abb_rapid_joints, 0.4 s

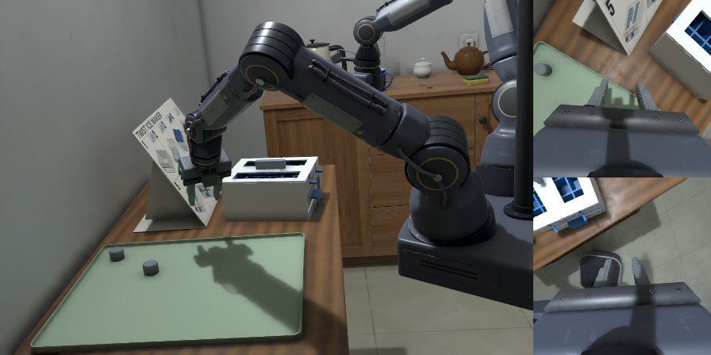R joints -2 22 8 99 -26 58 8, 479 -196 215, 12 3 -99, 24 -97 0, 34. L joints 28 42 25 85 -32 33 -20, 619 271 120, 42 -22 -88, -45 -89 0, 50. Torso joints 519. Base. Camera -455 1190 612, 65 -69 -31, -75 -66 -10
T_ROB_R: MoveAbsJ [-2.1,21.7,7.8,98.6,-26.3,58.5,8.0], vmax, fine, tool0;
T_ROB_R: g_MoveTo 34.4;
T_ROB_L: MoveAbsJ [27.7,41.9,25.1,85.0,-31.9,33.1,-19.9], vmax, fine, tool0;
T_ROB_L: g_MoveTo 50.1;
Set_torso [519.2];
Set_base [0.0,0.0,0.0];

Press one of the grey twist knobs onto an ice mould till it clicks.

T_ROB_R: MoveAbsJ [-8.0,33.3,9.9,89.6,-29.0,54.8,9.2], vmax, fine, tool0;
T_ROB_L: MoveAbsJ [47.9,51.2,41.8,72.3,-28.2,46.8,-54.9], vmax, fine, tool0;
